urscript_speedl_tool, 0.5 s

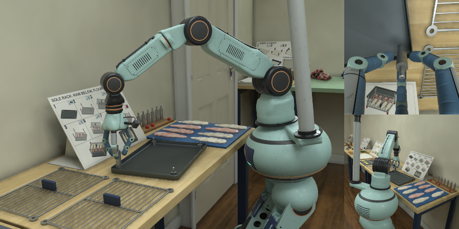R -212 422 1243, 0 100 0, -87 0 -48, 31, tips 0 -24 146, 21 12 146, -20 11 146. Base. Camera 495, -1 23 97, 100 4 0

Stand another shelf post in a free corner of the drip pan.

speedl(in_tool([0.000, 0.000, -0.023, 0.00, 0.00, 0.00]), a=5)
rq_move(194)
set_thumb([0.000, 0.002, 0.000])
set_index([0.000, 0.000, 0.000])
set_middle([0.001, -0.001, 0.002])
set_base([0.000, 0.000, 0.000])
